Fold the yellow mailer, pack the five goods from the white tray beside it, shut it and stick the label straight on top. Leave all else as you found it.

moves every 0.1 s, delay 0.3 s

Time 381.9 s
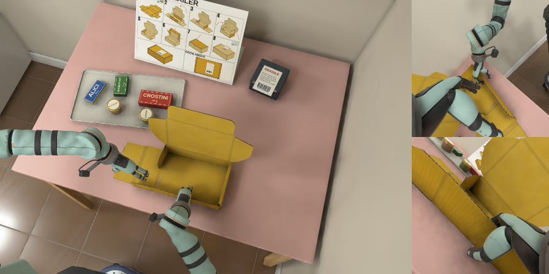C568 R480819322502600505528494596027t513520605i518559606m503560605e508797234 L438785335495600501403495525081t512510603i518411604m503410605e348722330

Rt500507500i500494500m500494500
Ri500494500
Rt500505500i500493500m500494500
Rt500505500i500493500m500494500
Rt500505500i500493500m500494500
Rt500505500i500493500m500494500
Rt500505500i500494500m500494500
Rt500505500i500499499m500494500
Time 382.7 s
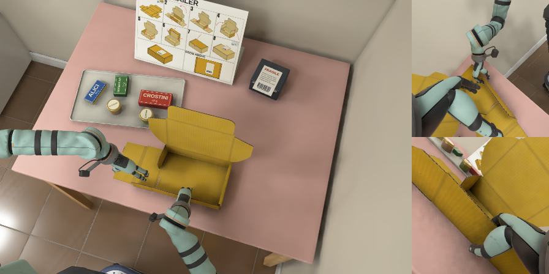C568 R480819322502600505528494596011t513527605i518551606m503552606e508797234 L438785335495600501403495525081t512510603i518411604m503410605e348722330

Rt499506500i500500499
Rt501512495i499489496m500496497
Rt503525487i498481491m501492494
Rt505535477i497475486m501488492
Rm501490494
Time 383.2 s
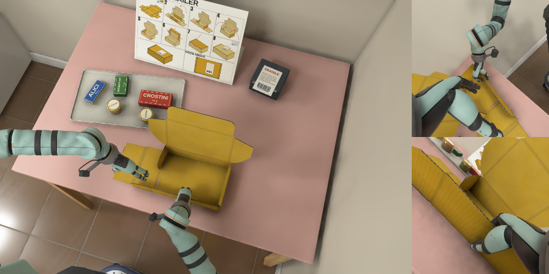C568 R480818322502600505528494596000t513532606i518545606m503545607e508797234 L438785335495600501403495525081t512510603i518411604m503410605e348722330

Rt505535479i497475486m500489494
hold
hold
hold
hold
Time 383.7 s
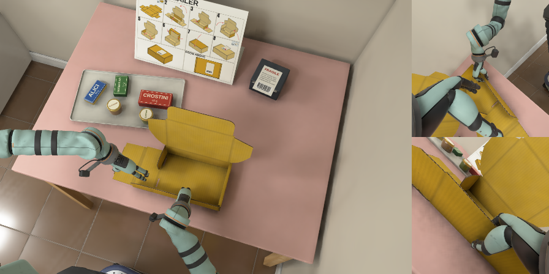C568 R480819322502600505528494596000t513534604i518543606m504543605e508797234 L438785335495600501403495525081t512510603i518411604m503410605e348722330

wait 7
R500489499
R500481499
R502479499
R506481499500501500500
R513487498500503500500
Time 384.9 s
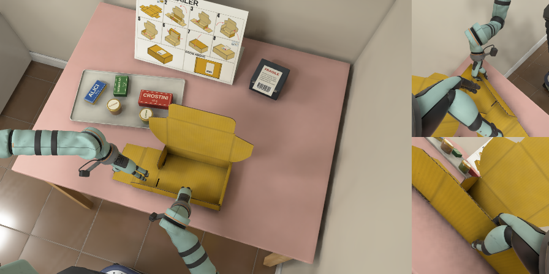C568 R480816322502600506528494596000t513534604i518543606m503543605e508797234 L438785335495600501403495525081t512510603i518411604m503410605e348722330

R520494497500505500500
R523497496501506500500
R524498496501506500500
R523499496500505500500
R520501496500505499500
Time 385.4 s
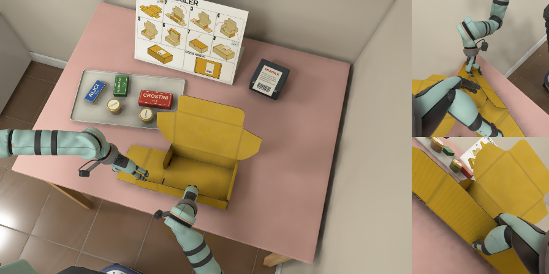C568 R487810321502600505533495594000t512534604i518543606m503544605e510795235 L438785335495600501403495525081t512510603i518411604m503410605e348722330

R512505497
R505509499501501500500
R502511499501501500500
R500511499
R499510499
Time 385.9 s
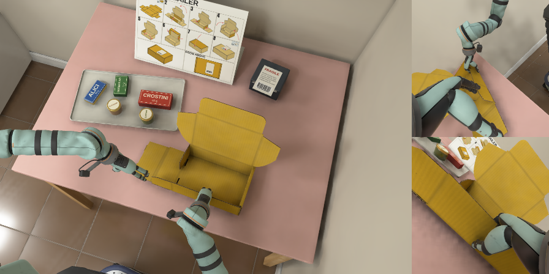C568 R497812320502600505540495591000t512534604i518542606m503544605e513794231 L438785335495600501403495525081t512510603i518411604m503410605e348722330

R499509499
R499506499t507535478
hold
hold
hold
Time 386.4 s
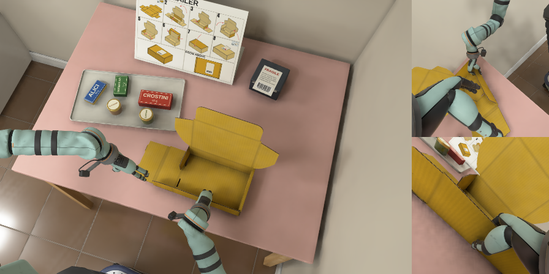C568 R498818320502600506541494591000t512534604i518542606m503544605e512796228 L438785335495600501403495525081t512510603i518411604m503410605e348722330

R500498499
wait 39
R499500499e502495501 L499500499
R499500499499500500500e500491499 Le503500500
R500499499e497488498 Le504497498
Re496486496 L500499499e505495498
Re495484496 Le505495497
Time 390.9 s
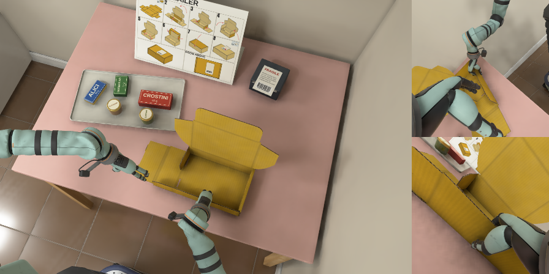C568 R498819320502600506541494591000t512534604i518542606m503544605e513795228 L438785335495600501403495525081t512510603i518411604m503410605e348722330

R499499499e495484496 L500499499e504495497
R499498499e496487497 L499498499e503496498
Re497492499 Le502498499
hold
hold
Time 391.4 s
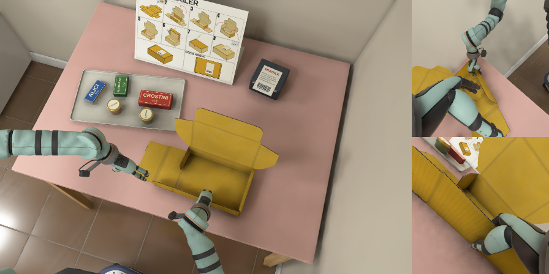C568 R498819320502600505541495591000t513534604i518542606m503544605e511787226 L438785335495600501403495525081t512510603i518411604m503410605e350719328

hold
Rt508535478m501488493
hold
hold
hold
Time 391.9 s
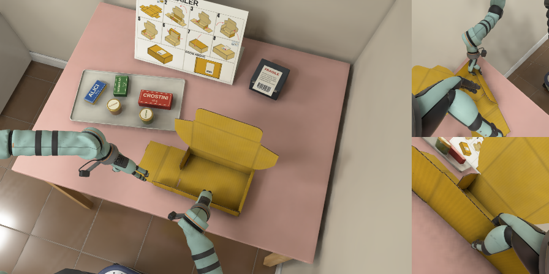C568 R497819320502600505541495591000t513534604i518542606m503544605e510786225 L438785335495600501403495525081t512510603i518411604m503410605e350718328

hold
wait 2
Rm498487492
hold
hold
Ri497476486m501488493
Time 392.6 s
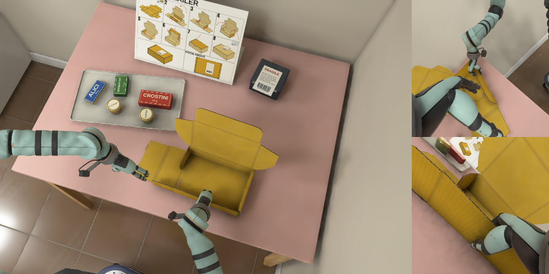C568 R497819320502600505541495591000t514534604i518542606m507544605e510786225 L438785335495600501403495525081t512510603i518411604m503410605e350718328

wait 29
R500501499
R500504500
R500506500
R500508500
R500510500
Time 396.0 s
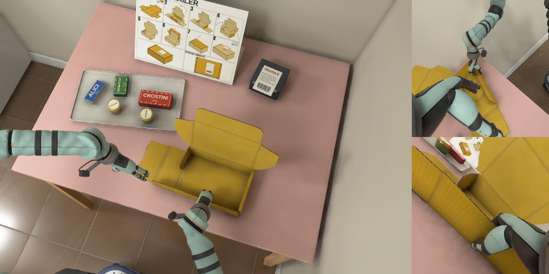C568 R498819320502600505541495591000t513534604i518542605m503544605e510786225 L438785335495600501403495525081t512510603i518411604m503410605e350718328

R500511500t505535479i497475486
R500511500
hold
hold
R501512499
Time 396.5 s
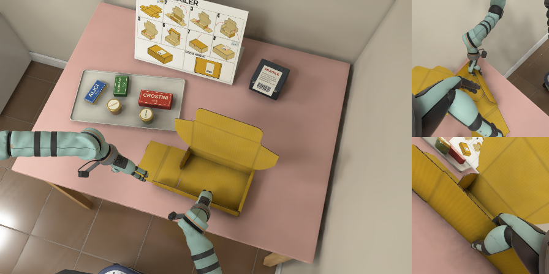C568 R497819320503600506541494591000t513533604i518542605m503543604e510786226 L437785335495600501403495525081t512510603i518411604m503410605e350718328

R501513499
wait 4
L502512496500498500500
L502526491500496500500
L504533491500496500500
L507534492500497500500
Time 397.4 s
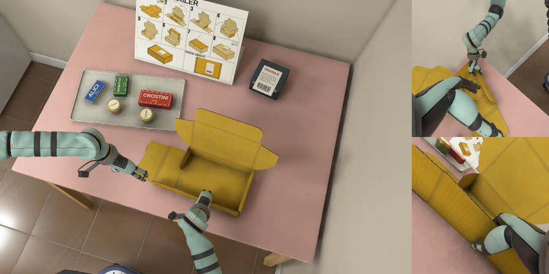C568 R497819320503600506541494591000t512533604i518541605m503543604e510786226 L437786335495600501403495524081t512510603i518411604m503410605e350718328

L509532494
L510529498
L511523505
L511516513
L512508520e514512499
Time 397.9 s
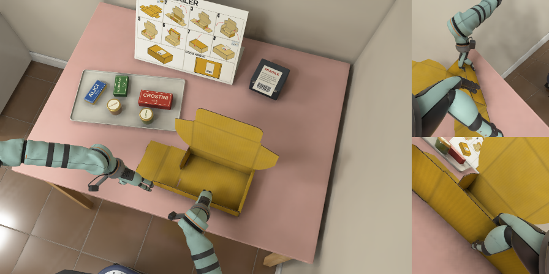C568 R497819320503600506541494591000t512533604i518541605m503543604e510786226 L440803330495600501402495519081t512510603i518411604m503410605e355726328

L515502523
L519499522
L523499519
L525504514
L526510508
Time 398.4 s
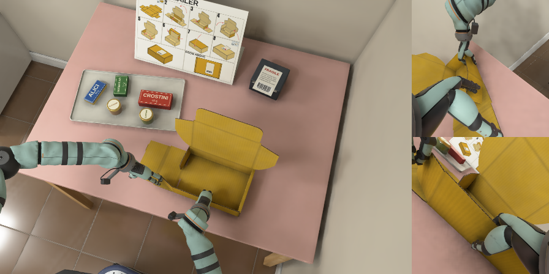C568 R497819320503600506541494591000t512533604i518541605m503543604e510786226 L447810339495600500402495519081t512510603i518411604m504410605e362735328

R500513499 L525513501
L524513496
L523509492m499499499
L521503489
L517500486m500500499
